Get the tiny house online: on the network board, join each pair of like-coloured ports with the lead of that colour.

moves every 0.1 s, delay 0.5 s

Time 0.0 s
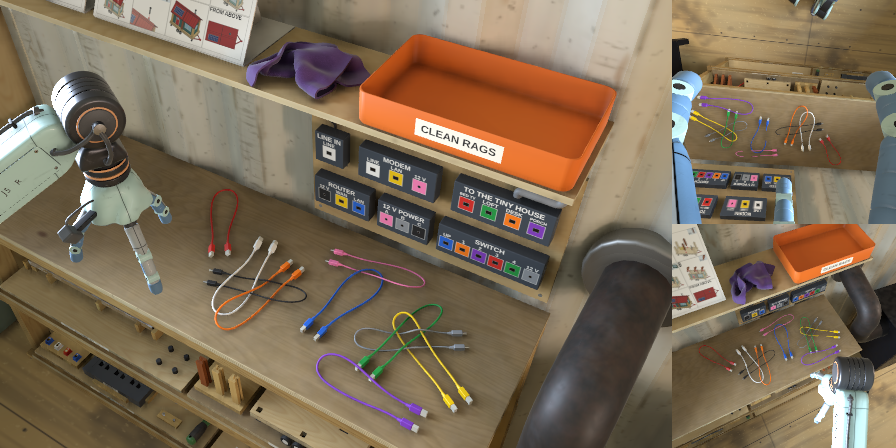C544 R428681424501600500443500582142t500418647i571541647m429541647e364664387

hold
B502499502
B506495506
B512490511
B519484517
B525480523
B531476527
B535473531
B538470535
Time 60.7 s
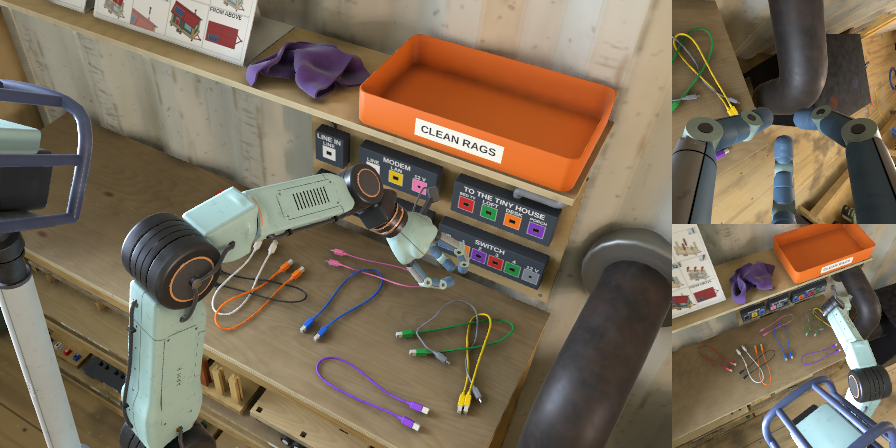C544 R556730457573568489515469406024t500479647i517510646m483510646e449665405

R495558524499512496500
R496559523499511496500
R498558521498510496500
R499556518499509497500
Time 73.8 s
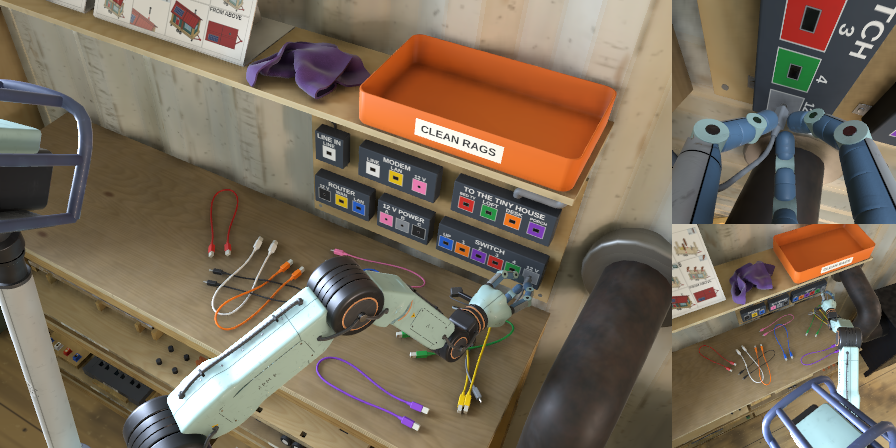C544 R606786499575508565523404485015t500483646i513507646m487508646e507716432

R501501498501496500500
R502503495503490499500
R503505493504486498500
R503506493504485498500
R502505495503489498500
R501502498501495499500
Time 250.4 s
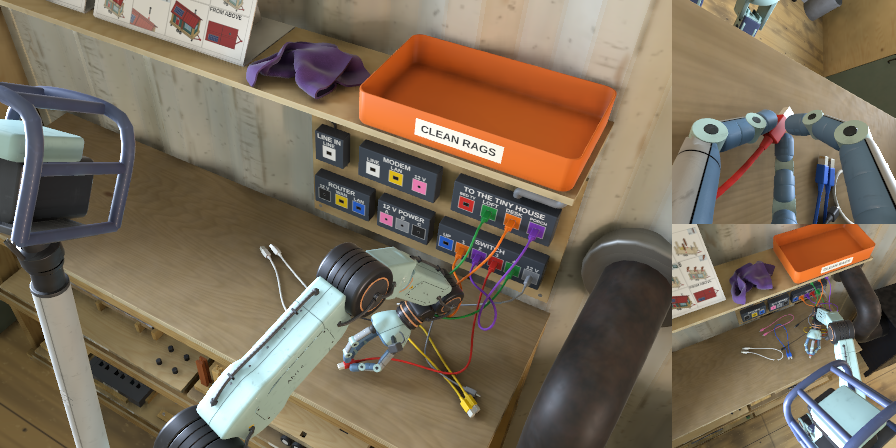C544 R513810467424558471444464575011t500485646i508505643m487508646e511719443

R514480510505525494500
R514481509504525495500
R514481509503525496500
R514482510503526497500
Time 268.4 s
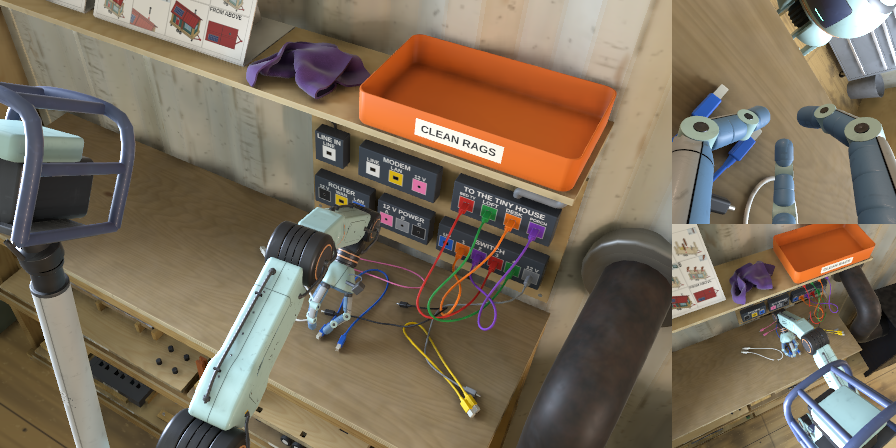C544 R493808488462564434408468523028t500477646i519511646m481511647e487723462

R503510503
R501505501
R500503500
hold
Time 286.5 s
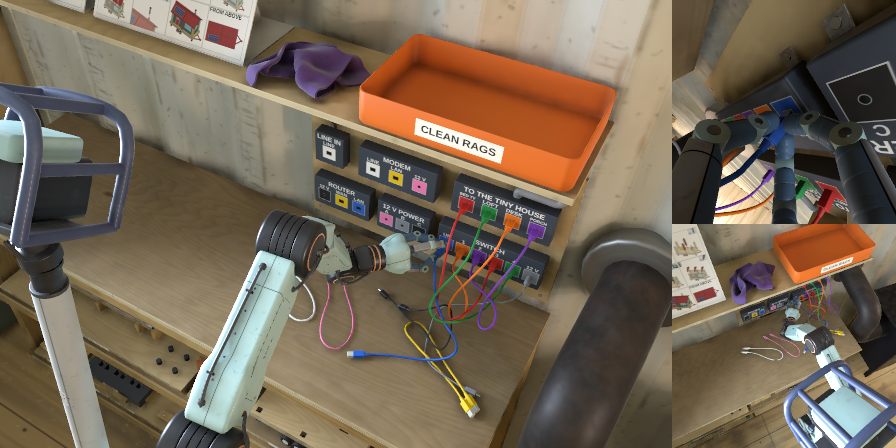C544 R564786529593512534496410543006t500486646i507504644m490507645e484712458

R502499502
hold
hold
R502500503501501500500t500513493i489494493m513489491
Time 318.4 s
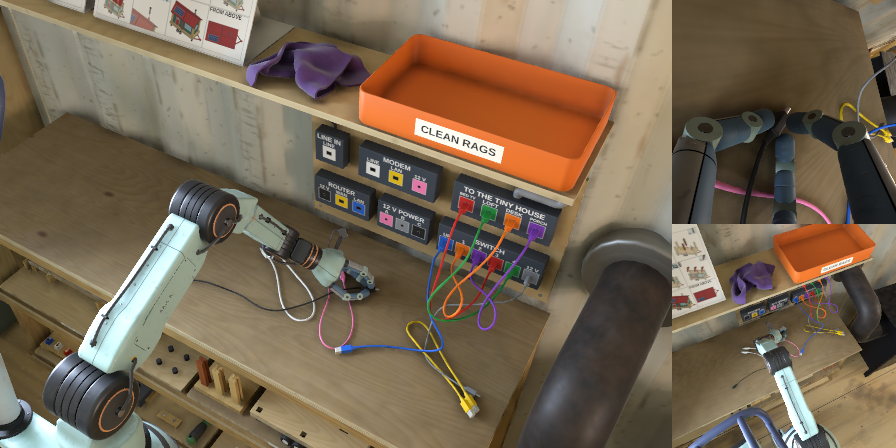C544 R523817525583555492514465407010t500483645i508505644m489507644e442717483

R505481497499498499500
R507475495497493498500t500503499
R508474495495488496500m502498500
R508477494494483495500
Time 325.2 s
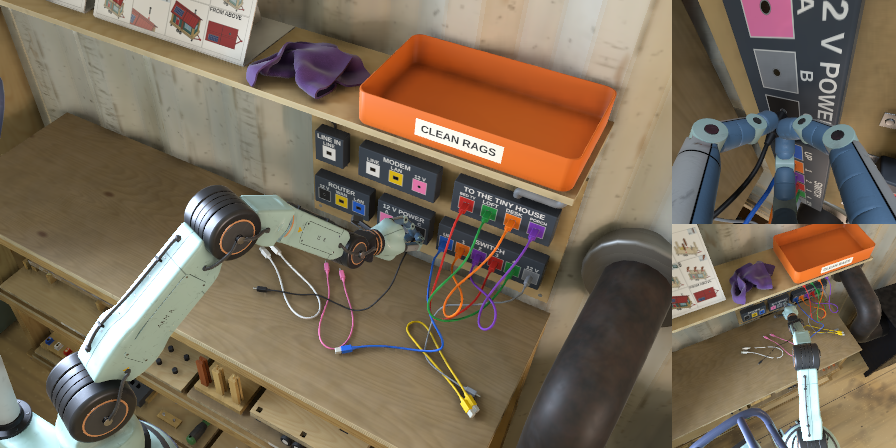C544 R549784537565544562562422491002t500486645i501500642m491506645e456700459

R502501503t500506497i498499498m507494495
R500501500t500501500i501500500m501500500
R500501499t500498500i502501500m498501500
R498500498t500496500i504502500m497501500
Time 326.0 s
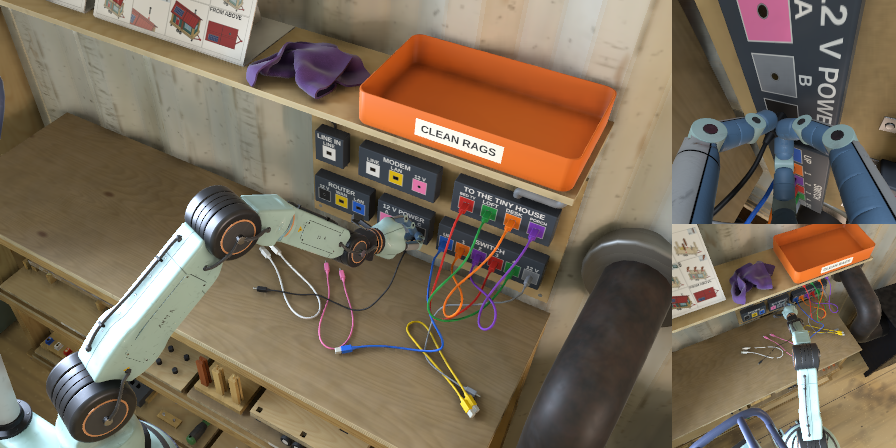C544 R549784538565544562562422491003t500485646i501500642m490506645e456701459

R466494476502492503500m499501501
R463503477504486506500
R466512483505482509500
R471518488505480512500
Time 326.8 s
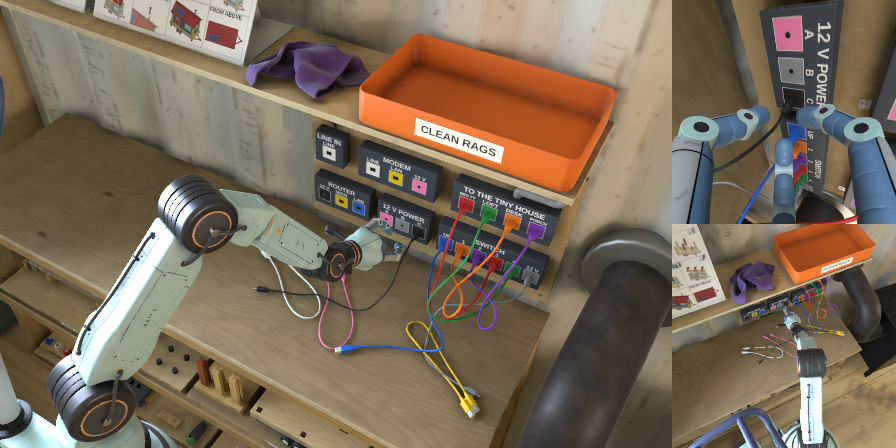C544 R532779525556544570566425495028t500477647i518511646m481511647e448687450

R484530502495479516500
R486532505494480513500
R489530508495487508500
R492525509497494503500
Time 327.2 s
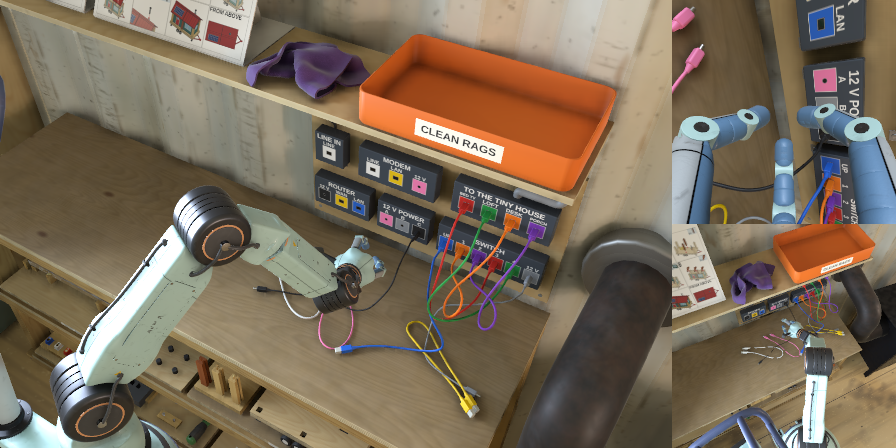C544 R519788521524548585579439512028t500477647i519511646m481511647e455691446

R495513506
R499504502
hold
hold
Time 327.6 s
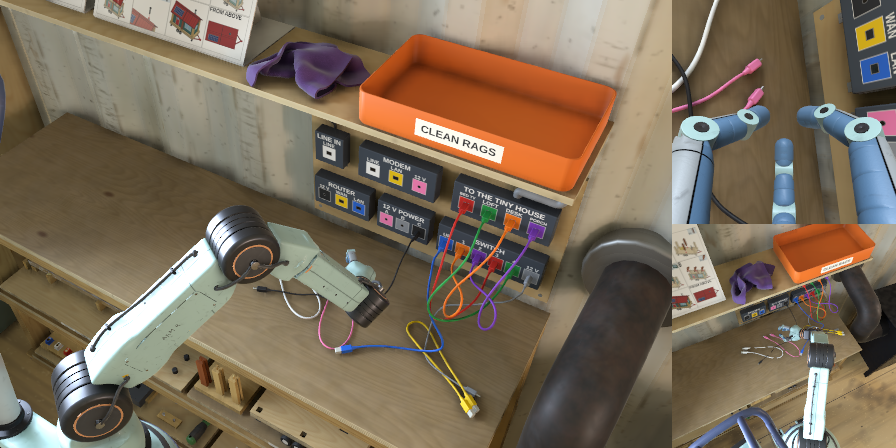C544 R511801522486554583582459540028t500477647i519511646m481511647e466704448

hold
hold
R502508510
R503516521
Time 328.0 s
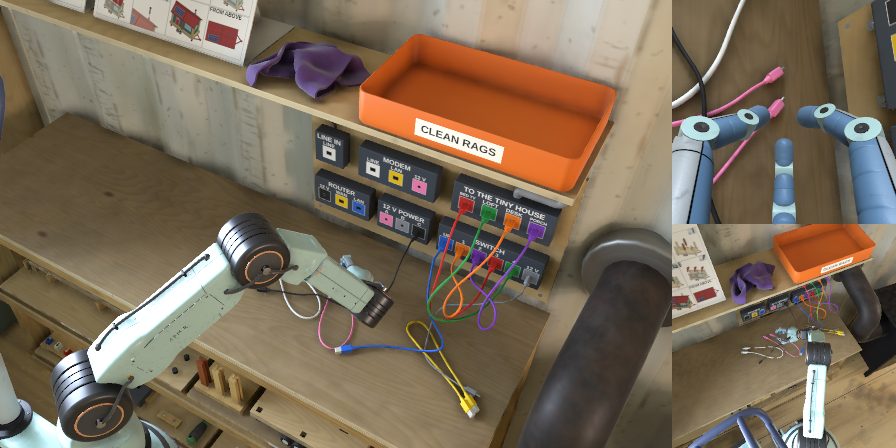C544 R509808525480555581581463546028t500477647i519511646m481511647e468709451

R500520525
R496518521
R496514513
R498509506
R499505502
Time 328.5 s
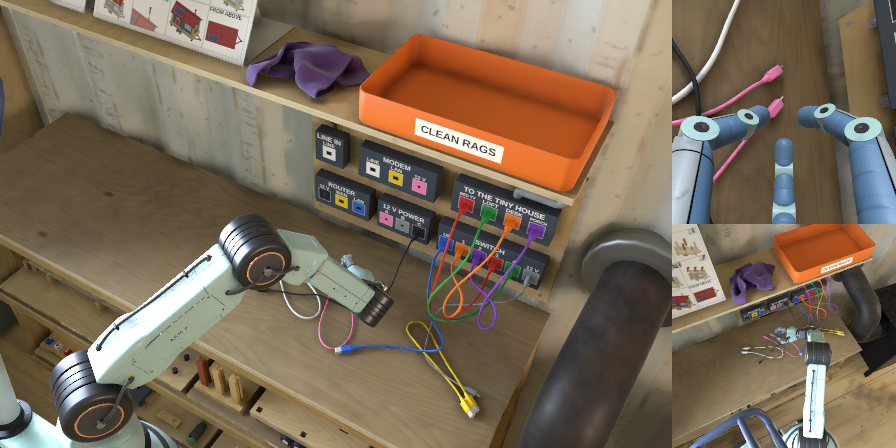C544 R509810527480555581581463546028t500477647i519511646m481511647e469710452

hold
R500502501m497499500
hold
Rt500505500i495497500m503496500
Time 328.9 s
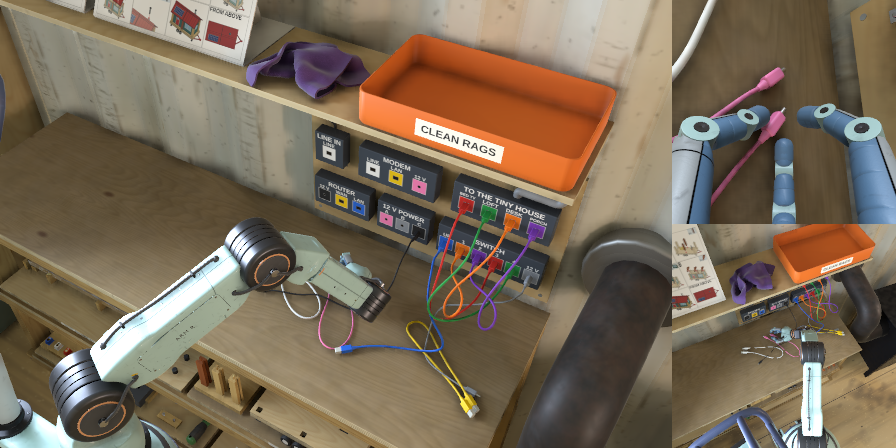C544 R508817535480555581581463546028t500477647i519511646m482512646e470718457

R499502499t500511500i490494500m508493501
Rt500511500
R499502499t500503499i495497498m502497499
Rt500505497i493496495m507494495
R500502500t500506496i493496495m507493494
R500502500t500505498i496498498m505494497
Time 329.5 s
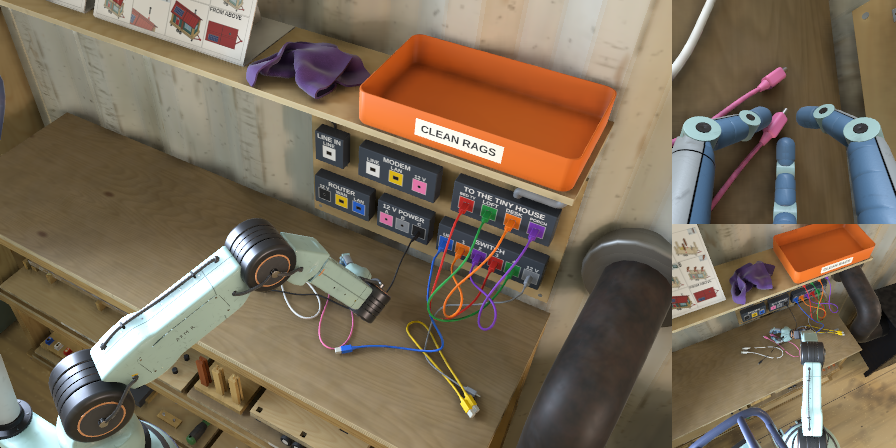C544 R508818535480555581581463546023t500481646i517510647m484511646e470719457

R500502500t500503499i500500501m502495498
R500501500t500504498i500500501m503494497
R500499500i499499499m505493496
R500497500t500506497i497498497m506492495
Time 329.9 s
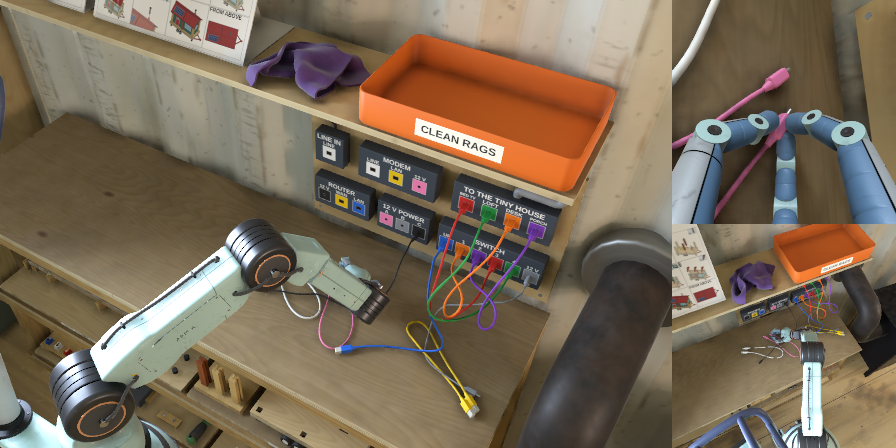C544 R508818535480555581581463546007t500487646i507504644m490509646e470719457

R500497500t500505498i498499499m505493497
R500498500t500504498i501501500m503494497
Rt500505498i501501501m504493497
hold
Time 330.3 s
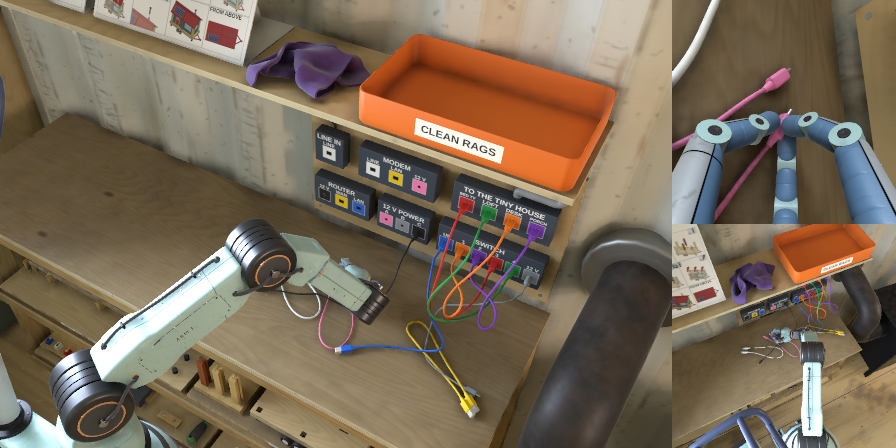C544 R508818535480555581581463546005t500487646i506503643m490509645e470719457

R501498500t500502499i503501502m501495499
R503491501i502501501
R506482501500501500500
R508474499501505504500
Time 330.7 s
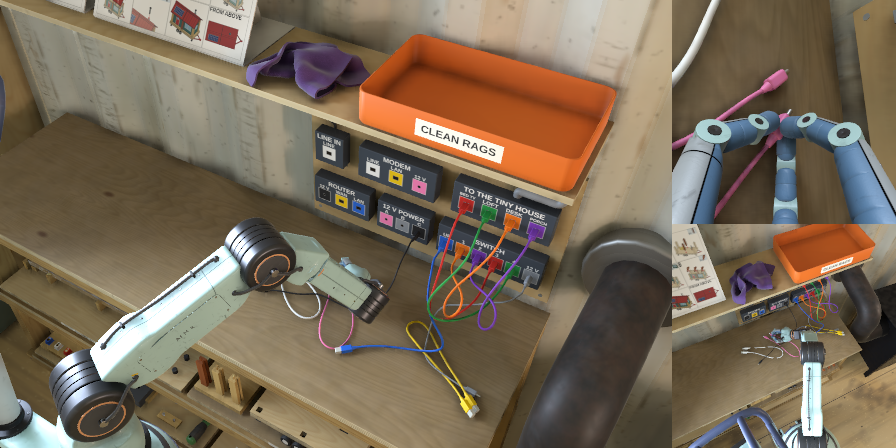C544 R508817535480555581581463546005t500487646i505503642m490508645e470718457

R509469496502511508500
R509471495503516511500
R509475495504519514500
R509478496504520515500
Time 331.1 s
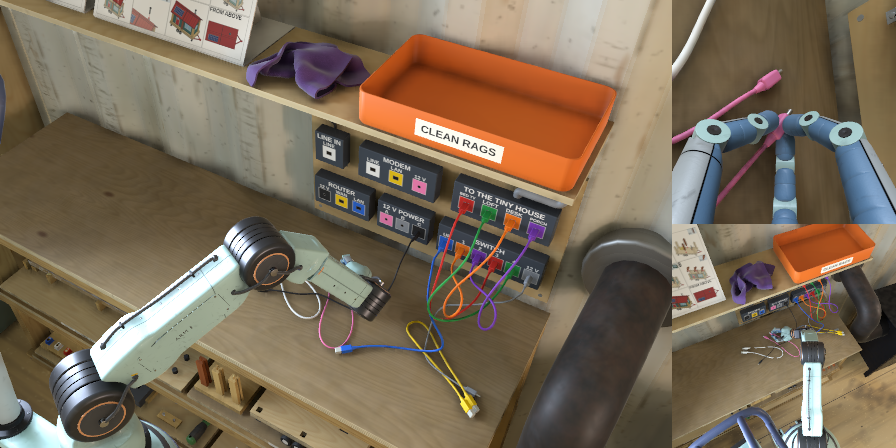C544 R509815535480555581581463545007t500486646i507504644m489508646e470717457

R509480496503520515500
R510481497503520515500
R512482499503520514500
R514482504504521514500
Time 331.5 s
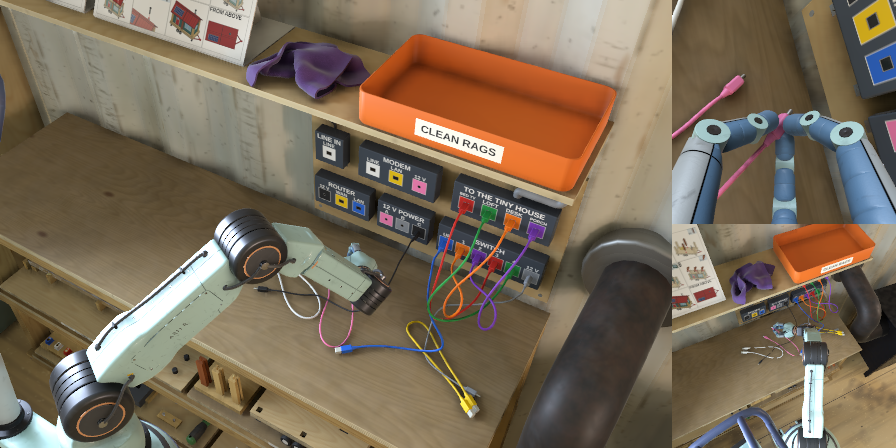C544 R513802534489550586592473528008t500486646i507504644m489508646e467709454

R516483508504520514500
R519487515502516512500
R520490521501511508500m502497498
R517494521501506504500t500504498m503496498
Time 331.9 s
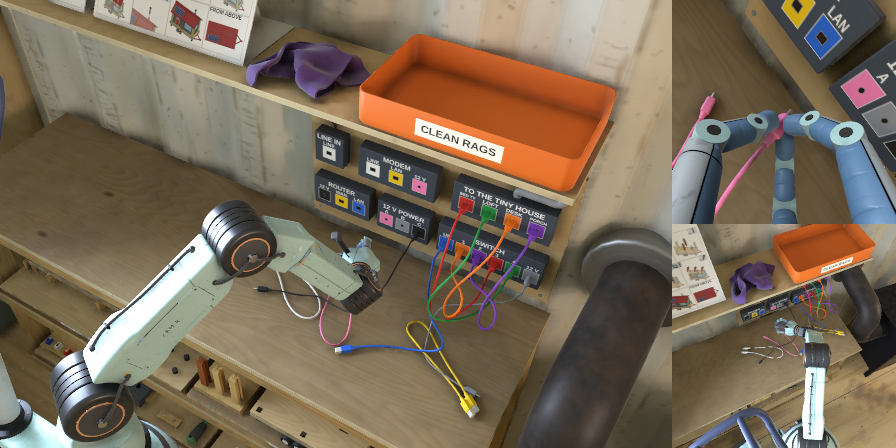C544 R518793533505545589600494498008t500486646i507504644m489508646e463702451

R512498517t500505498i498499499m504495497
R506499509t500504499i499500500m503496498
R502499503t500503499i501500500m502496498
hold
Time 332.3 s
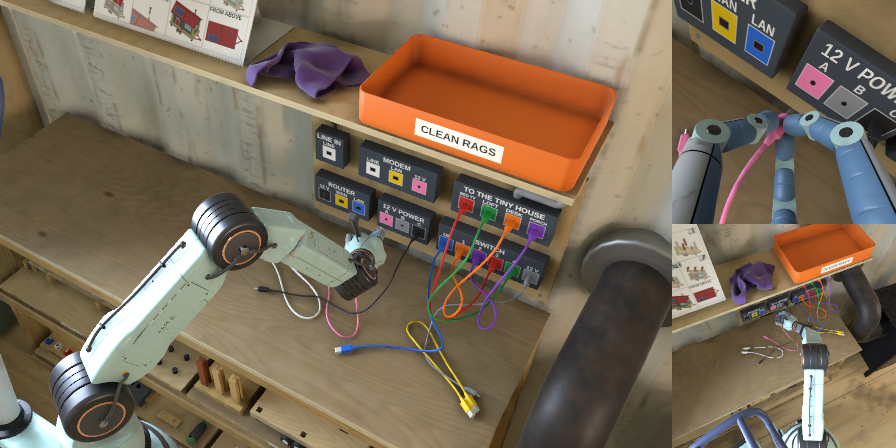C544 R526787537519544588595514472008t500486646i507504644m489508646e459699452

hold
R500501500500501500500
R500500500500500500500
R501499502498497501500
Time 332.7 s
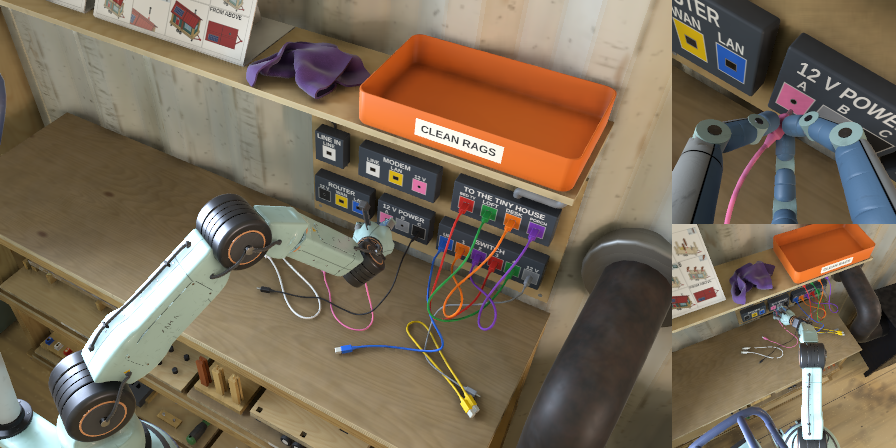C544 R530785543521544587594516469007t500487646i506504643m489508646e460702455

R503499504496494502500
R503499503495494503500
R502499502495494503500
R501499500497496502500
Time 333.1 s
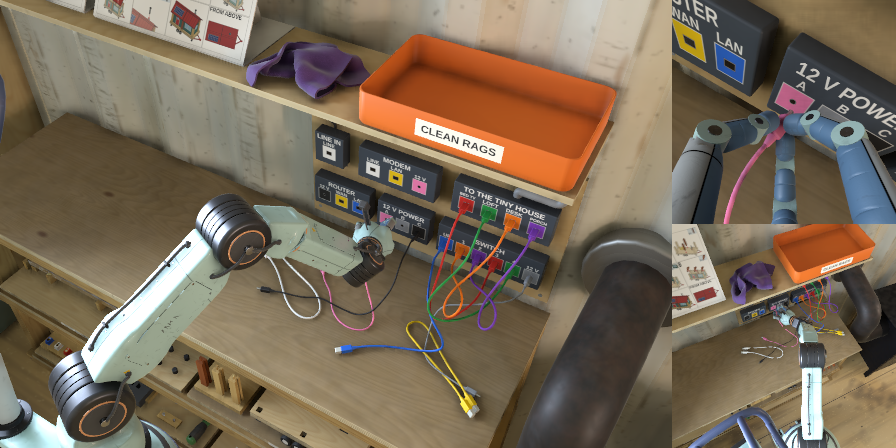C544 R530785543522543587593516468008t500487646i508504644m488508646e460702455

hold
R500500500
hold
hold
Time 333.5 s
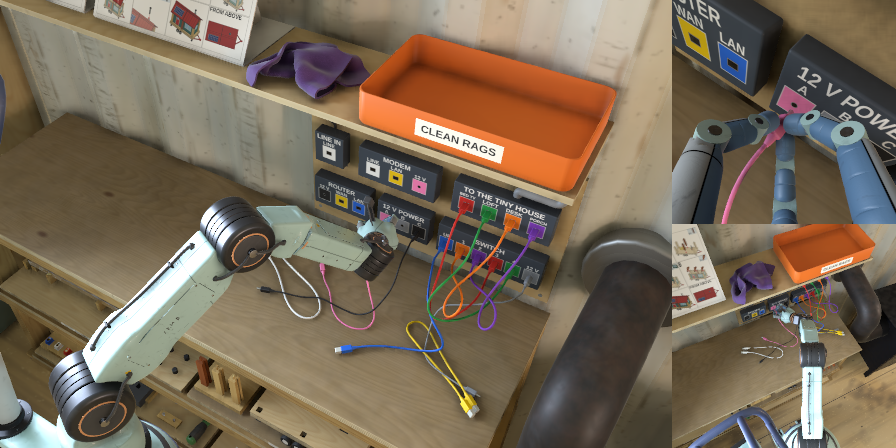C544 R531785545514549586595518475008t500487646i508504644m488508646e462704455

R502498502
R503496504500501500500
R503498504
R501501503
R501502502
R501501502m502497499
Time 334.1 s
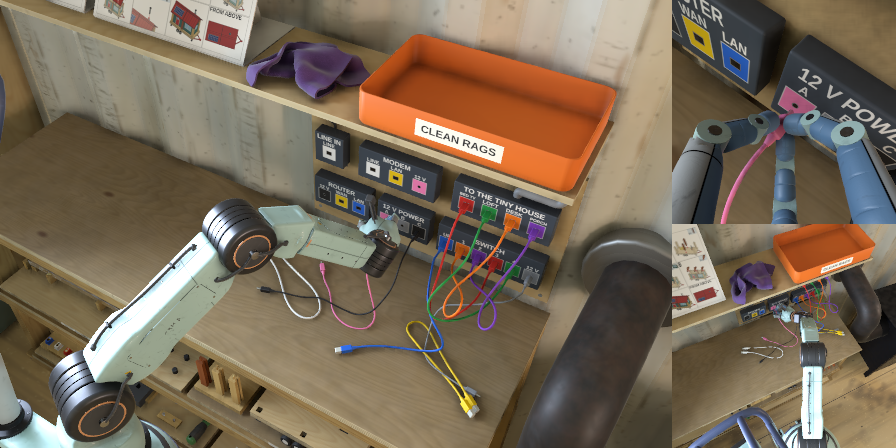C544 R531785545511551585595518477008t500487646i508504644m488508646e463704455

R501502502
R501502502i499500500m503497499
R502501502t500504498i498499499m505496498
R502501503t500505498i497499499m506495497
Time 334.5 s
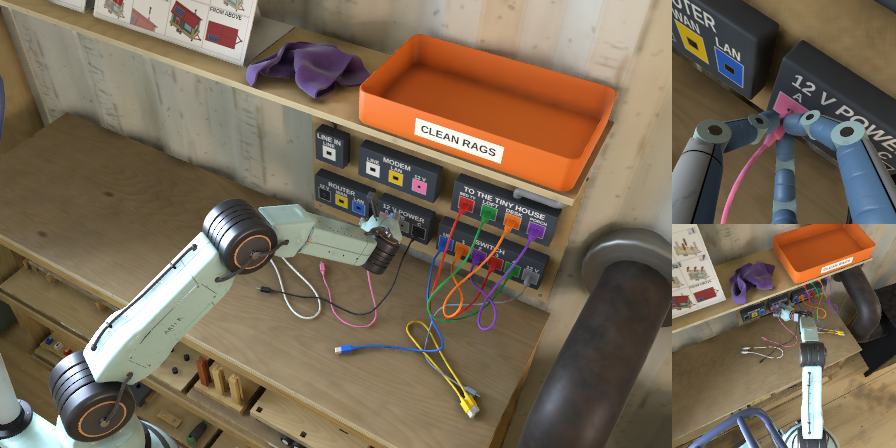C544 R532785546512551585595518476008t500487646i508504644m488508646e463705455

Rt500506497i496498498m507495496
R501500503t500507497i496498498m508494496
Rt500508496i496498497m509493495
R501500502
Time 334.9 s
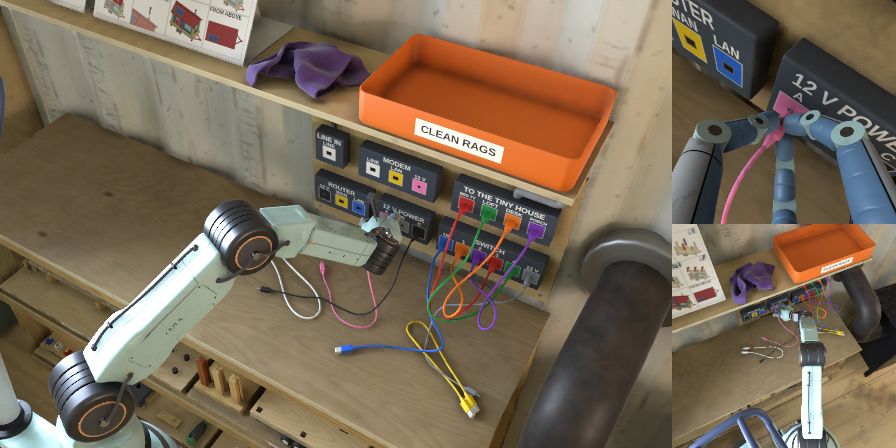C544 R532785546512551585595519476008t500487646i508504644m488508646e463706456

hold
Ri497498499
hold
hold
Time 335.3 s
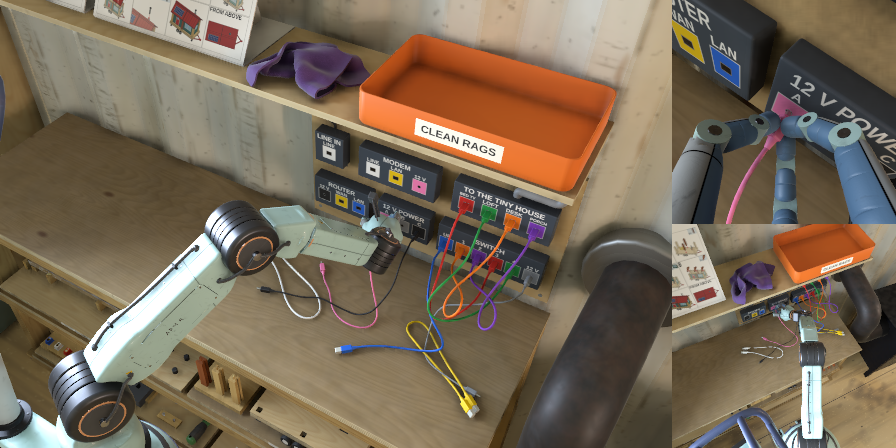C544 R533785547512551585595518476005t500488645i505503642m489509646e463706456

R501501503t500509496i495497497m511490493
R501501504500501500500t500509495
hold
R500501503500501500500
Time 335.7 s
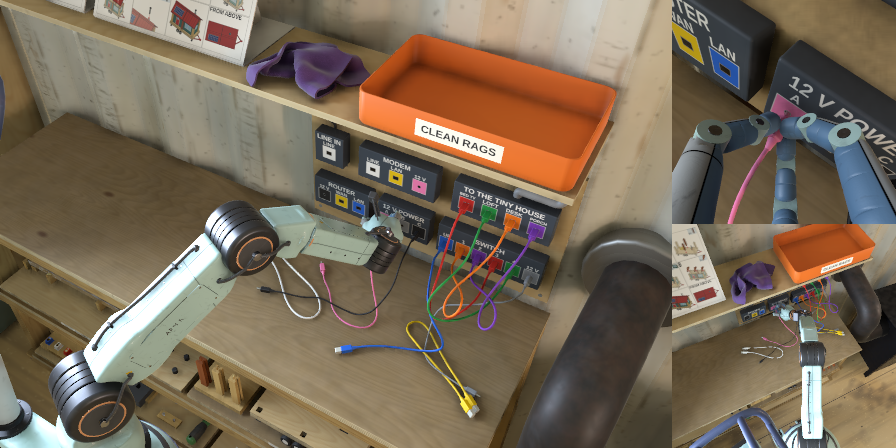C544 R533785547512551585595518476004t500488645i504502642m489509646e463707456

R500501503
R501500503
hold
R502501503
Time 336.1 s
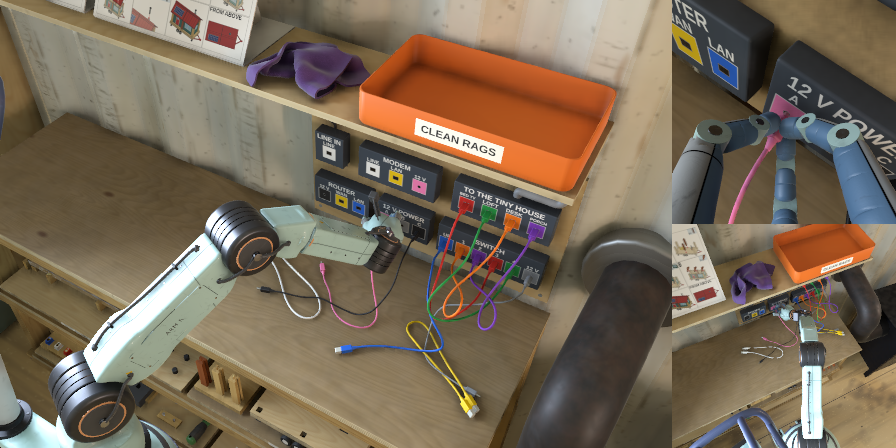C544 R533785547512551585595518475004t500488645i503502642m489508646e463707456

R502501502
R502502502500501500500
R501503503
R500503504
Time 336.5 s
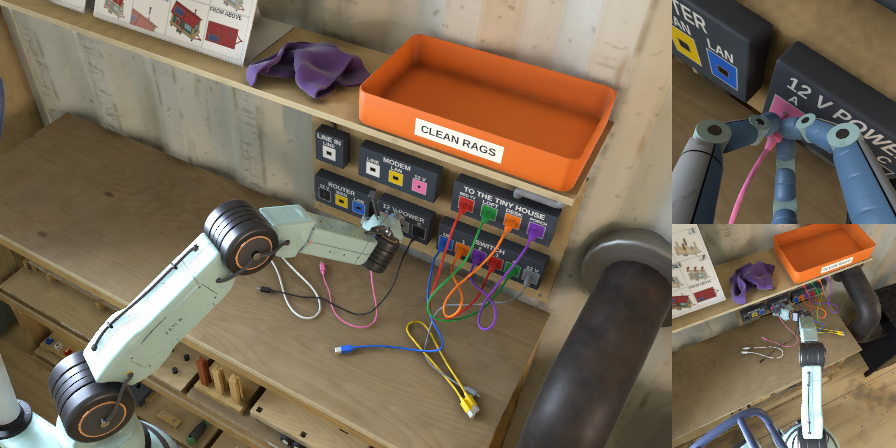C544 R533785547513551585595518475003t500488645i503502642m489508646e463706456

R500502504i495498497m511490493
hold
R501501503
hold
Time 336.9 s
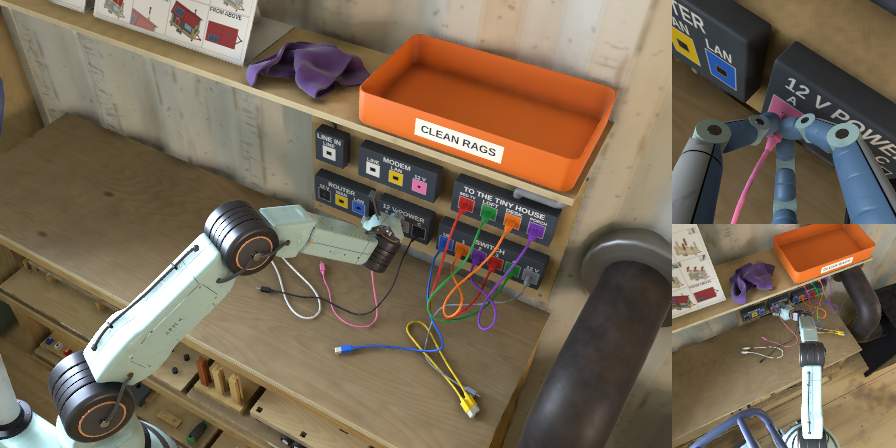C544 R533785547513551585595518474003t500488645i503502642m489508645e463706456

hold
R500501501
hold
Rt499509496i494499496m511489492
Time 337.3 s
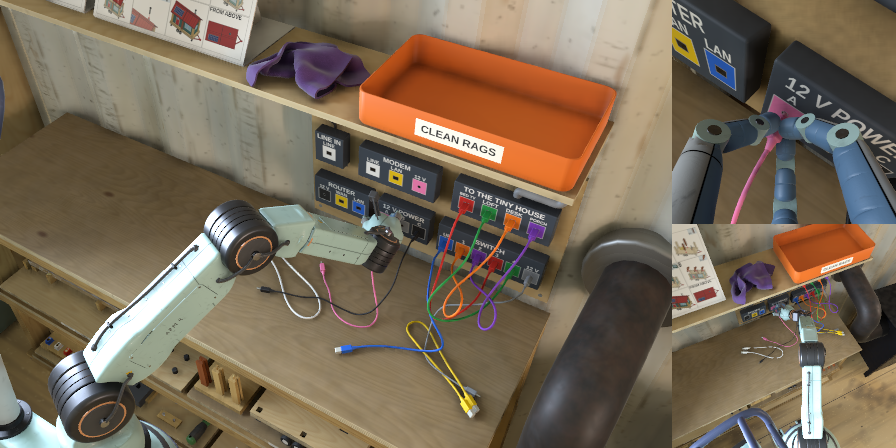C544 R533785547514551585595518474003t500488645i503502641m489508645e463706456

hold
R500500500
hold
Ri496498497
hold
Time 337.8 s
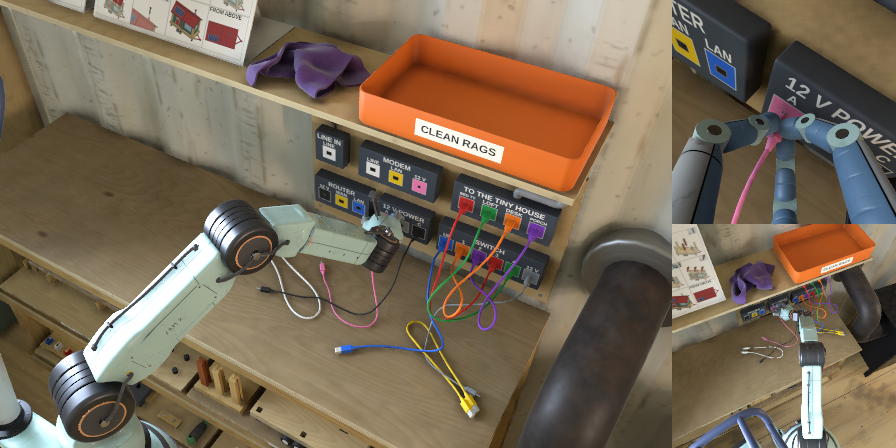C544 R533785547514551585595518474003t500488645i503502642m489508646e463706456

Rt499509496i496498498m511490493
R501501501t500504498i498499499m505495497
R501501503t500499500i500501500m499500500
Rt500498500i502501500m498501500
R500501502t500497500i504502501m497502500
R499502501502501499500
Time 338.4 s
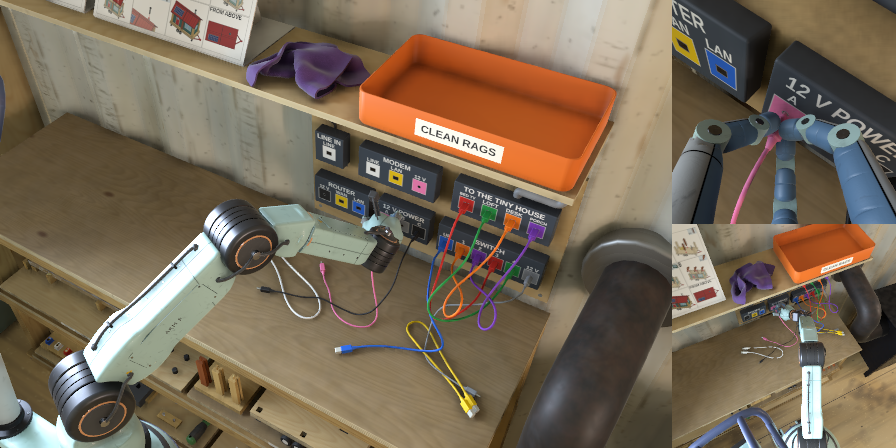C544 R533785547514551585595518474003t500488645i502502641m489508645e463706456

R498502499505502498500
R497502498506504497500t500499500i504502501m499500500
R497502498506505496500t500498500i507504503m499499500
R495503498508506495500t500498501i508504504m498499501
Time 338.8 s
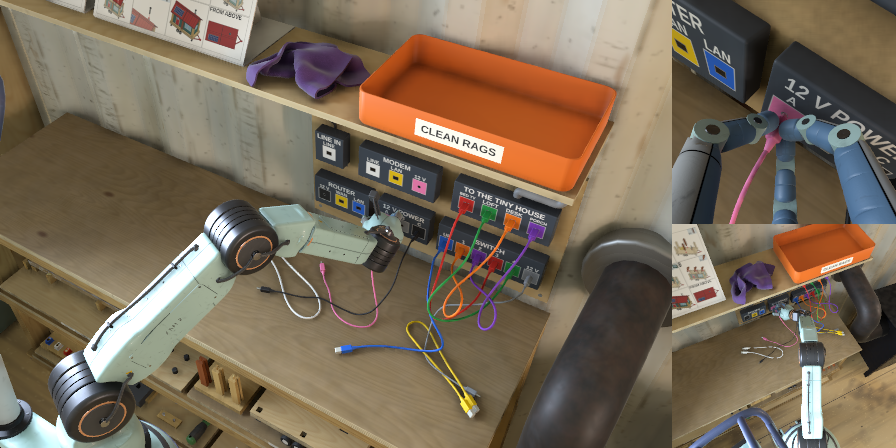C544 R533785548514551585595518474006t500486645i503503641m488509646e463706456

R493505496511508494500t500498501i507503504
R493506494513510492500
R493506493513510492500i502501501
R493506494513510492500i501501500
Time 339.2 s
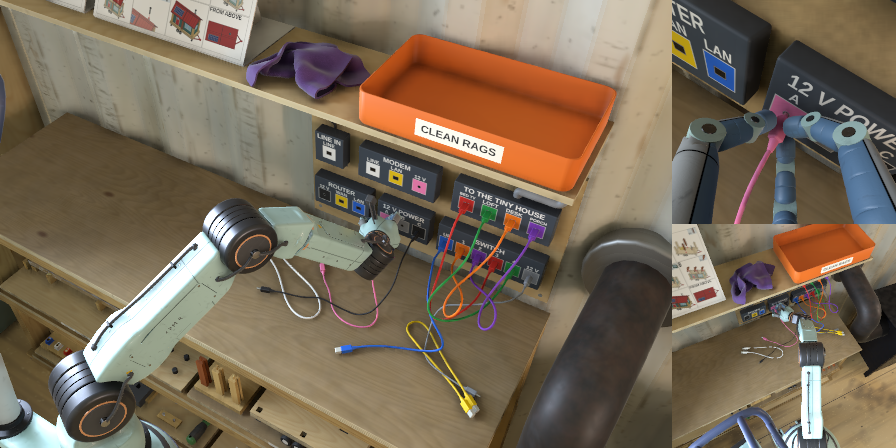C544 R533786547519544588594517471012t500484645i507505642m486510646e462706456

R494505496513510492500i501501500
R497504497509507494500i501501500
R499501499504503497500
Rt500499500
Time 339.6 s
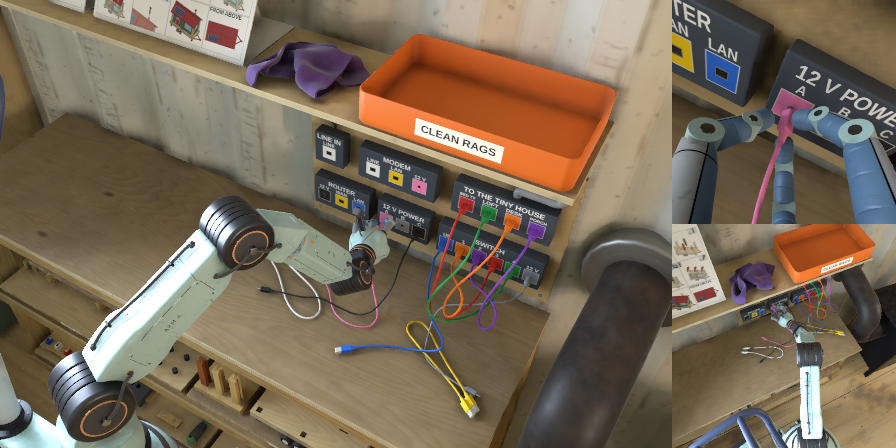C544 R530787546533527590592514462020t500482646i515508646m484509647e461705458

hold
Rt500501500m501499500
R501500500t500504500i497498500m505497500
R501499498
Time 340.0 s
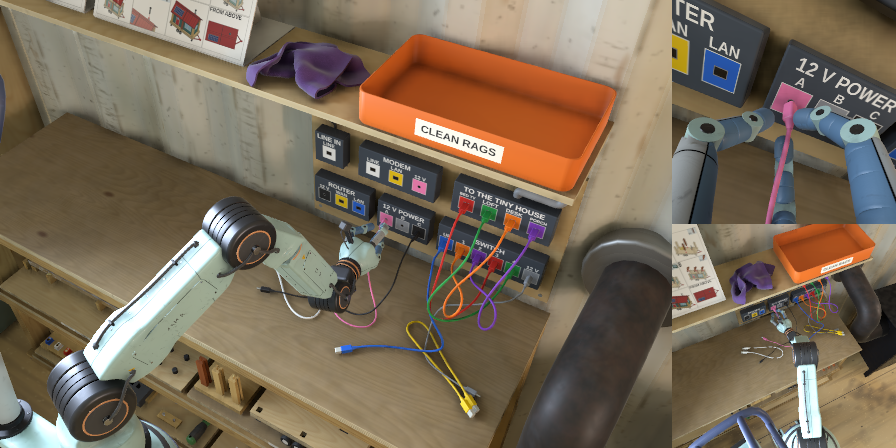C544 R528788544545509589588511454021t500482646i516509646m484509647e461710462

Rt500505500i496498500m505497500
Rt500504500i496498500m505497499
Rt500504500i496498500m505497499
Rt500504500i496498500m505497500
R500499501t500504500i496497500m504498500
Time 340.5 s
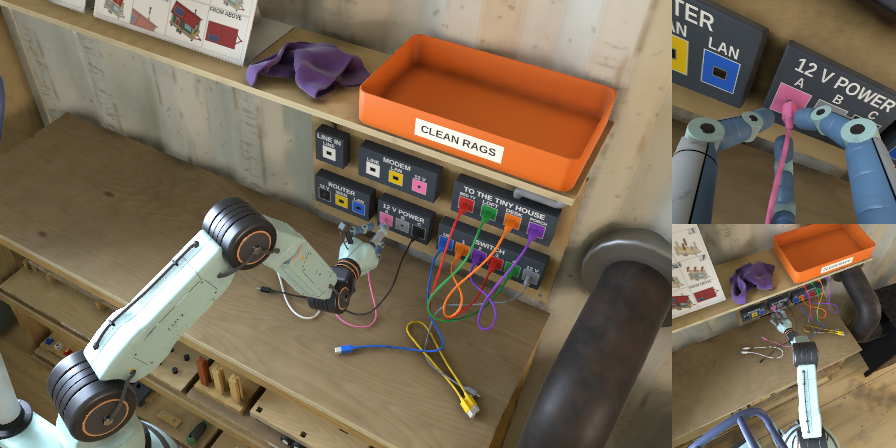C544 R528788544546509589588511454019t500482646i516509646m485509647e461710462

Rt500505500i501500500m500501500
R500498502t500505500
R501498504t500506497i491495495m509495495
R502498505t500514491i479488487m522487486
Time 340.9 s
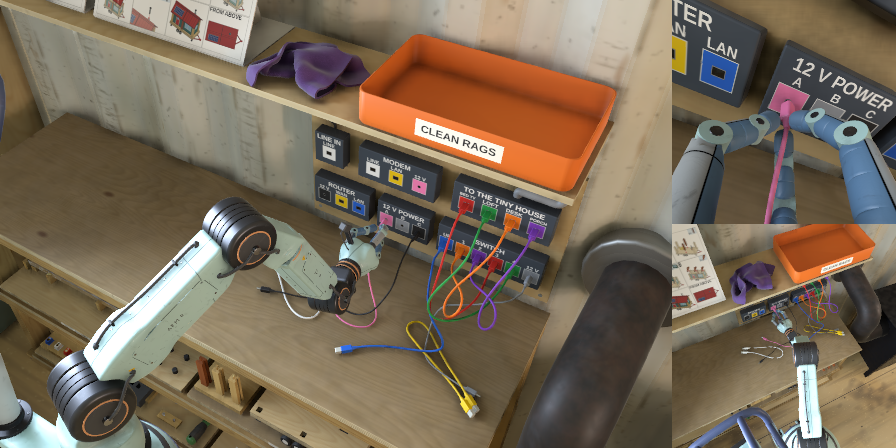C544 R529788543546509589588511454008t500488646i511507646m491505646e461710462

R503499506t500521484i469482475m531481474
R504500508t500523483i469482474m533481471
R505500510m533482471
R504500511t500522484
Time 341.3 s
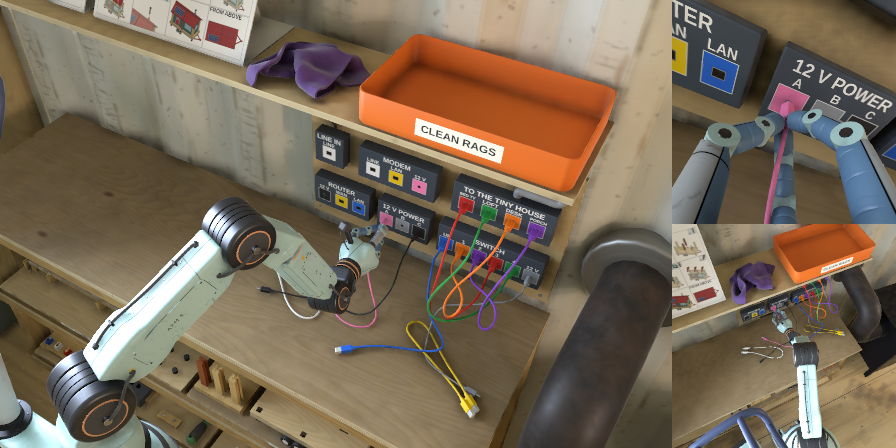C544 R528788544546509589588511454004t500492647i511506647m492505647e461710462

R506500513
R506500513
R506500513
hold
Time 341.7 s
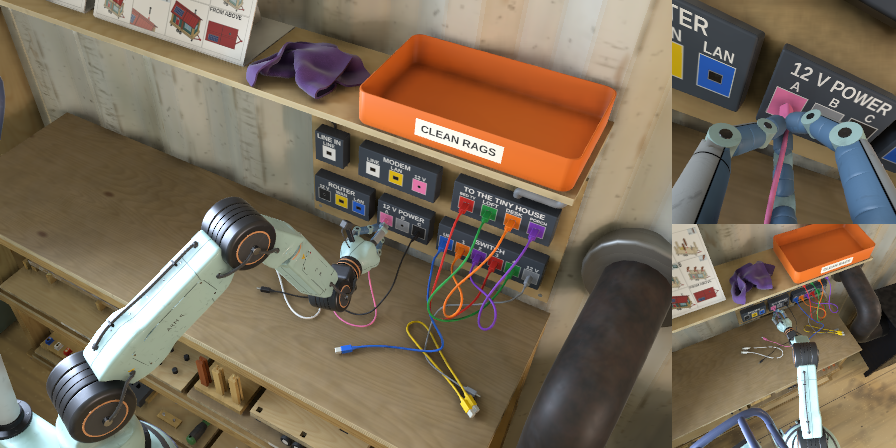C544 R529787544546509588588512453001t500494645i509505646m492504647e461710462

hold
R503500507t500522485i470483475m532483472
R500501502500500500500t500513491i479489485m522489483
R499501500t500496498i497499496m503500495
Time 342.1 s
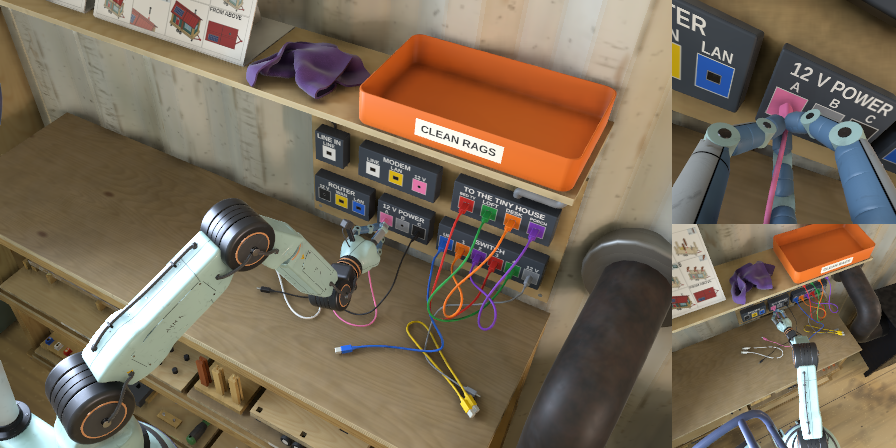C544 R529787545546509588587512453001t500493645i509504646m492503647e461710463

R498501498t500485501i509506500m490507499
R494499491t500484502i511508501m488509500
R490496482t500487503i512509503m487509502
R485494476t500495501i506504502m494504502
R480496472498498499500t500499500i502501501m498501501
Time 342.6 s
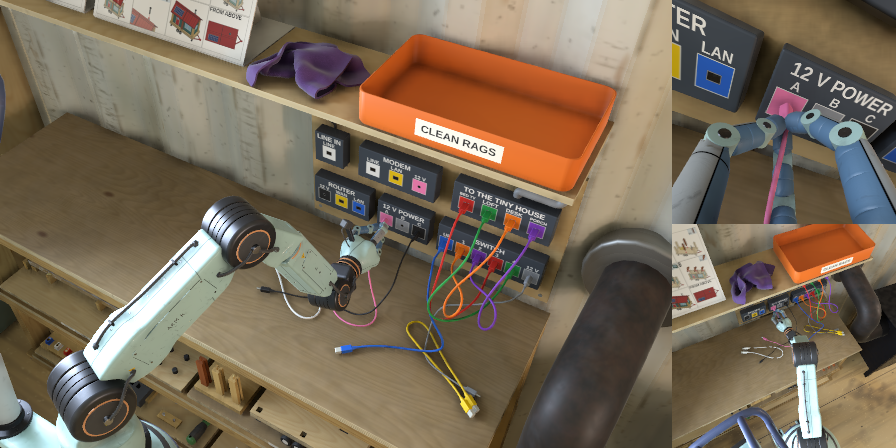C544 R529787545547509588587512452001t500493645i509504646m492503647e461710462

R478498473494491495500t500501500i499499500
R477501476489484492500
R479504482487482490500
R481505488487481490500
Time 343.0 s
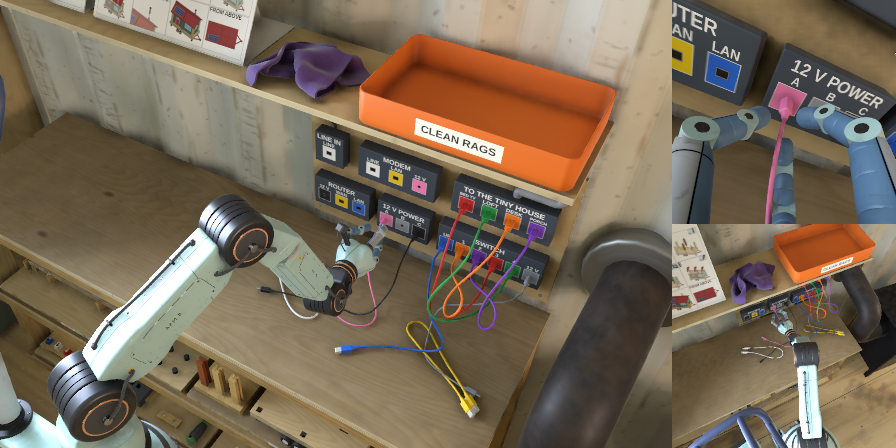C544 R526786539547509588587512453029t500477647i519512647m481511646e460707461

R482508492487481490500
R483509494487481489500
R484510497486481489500
R484512499486481490500
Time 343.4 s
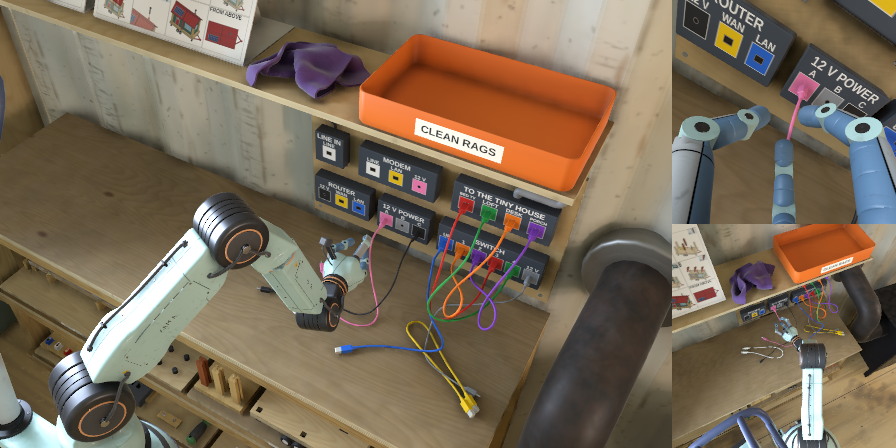C544 R516786528534516593594499466029t500478647i520512647m480512647e459700454

R484514502487481490500
R485516504487481490500
R486519507487482491500
R486523510488484491500
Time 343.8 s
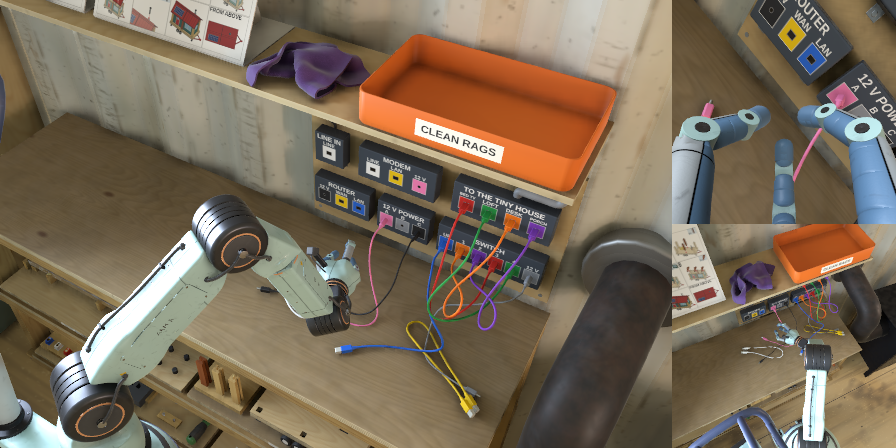C544 R508790525512531594598479494029t500478647i519511647m480512647e460697449

R489523512493490494500
R493519511497496498500
R496512506
hold
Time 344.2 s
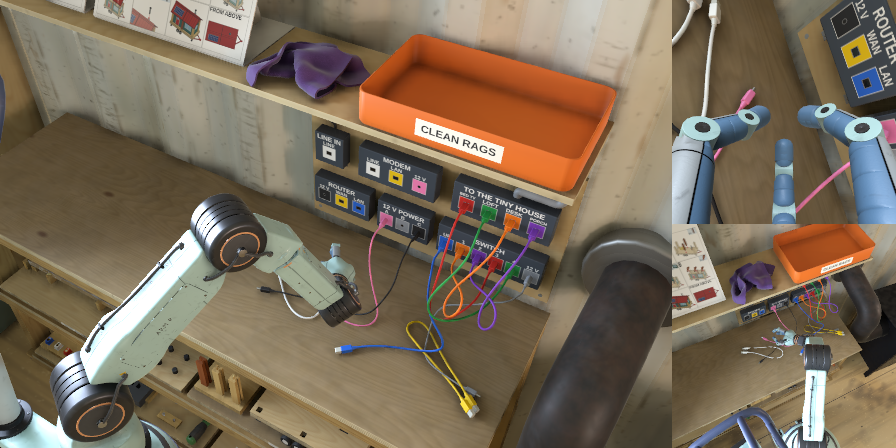C544 R500797526492549587590466527029t500478647i519511647m480512647e459697449

hold
R500500500
R500502502
R501508511499501500500
